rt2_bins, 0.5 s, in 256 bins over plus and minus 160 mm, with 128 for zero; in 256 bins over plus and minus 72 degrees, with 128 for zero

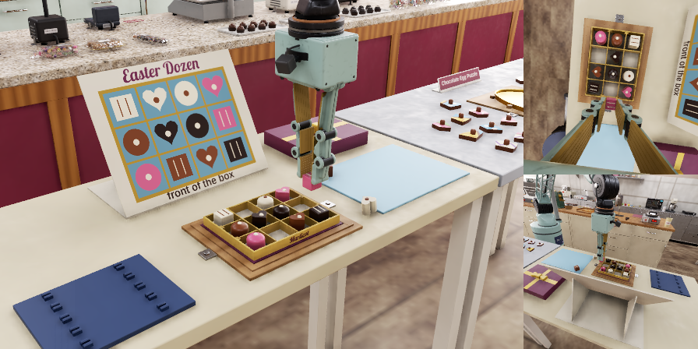R 823 -412 90, -2 0 -100, -1 -100 0, 25. Base. Camera 1464 247 503, -56 -71 -42, -78 62 0

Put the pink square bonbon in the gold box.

0 149 131 123 128 128 129 220 128 128 128
